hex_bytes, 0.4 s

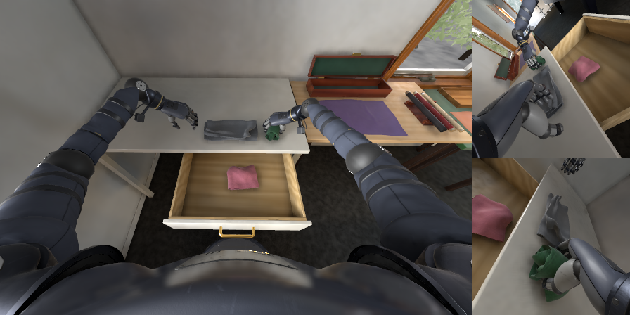R 190 613 555, -2 99 15, -97 -5 24, 42, tips 15 20 124, 21 77 126, 4 77 125, -12 75 122, -27 77 109. L -225 516 498, 4 99 13, -100 4 1, 56, tips 15 -11 125, 21 -82 126, 4 -82 125, -13 -83 121, -28 -85 109. Base. Head 0 57. Camera 1437, 0 84 54, 100 0 0

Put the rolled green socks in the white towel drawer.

80681D801800800800F2F8148A97DB80078A7EA7FD7A37F78007C38008017C180080080080080080080068E800800800800800800800800800800800800800800800800800800800800
